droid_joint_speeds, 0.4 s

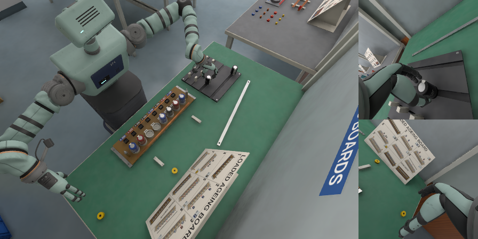R joints 36 86 20 109 119 -115 64, 501 -421 231, 0 0 -100, 100 0 0, 81, tips 13 -10 103, 18 89 104, 3 90 105. L joints 79 98 -67 125 87 -97 129, 510 391 65, 0 0 -100, -71 -71 0, 43, tips 13 -12 104, 20 -67 106, 5 -67 105. Torso joints 121. Base. Camera 835 -226 832, -32 34 -89, 77 64 -3

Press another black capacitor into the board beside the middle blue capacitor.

[0.00, 0.00, 0.00, 0.00, 0.00, 0.00, 0.00, 0.00, 0.000, 0.000, 0.000, 0.000, 0.000, 0.000, 0.000, 0.000, 0.000, -0.05, -0.03, -0.02, -0.01, -0.08, 0.04, 0.02, 0.46, 0.000, 0.000, 0.000, 0.000, 0.000, 0.000, 0.000, 0.000, 0.000, 0.000, 0.000, 0.000, 0.000]
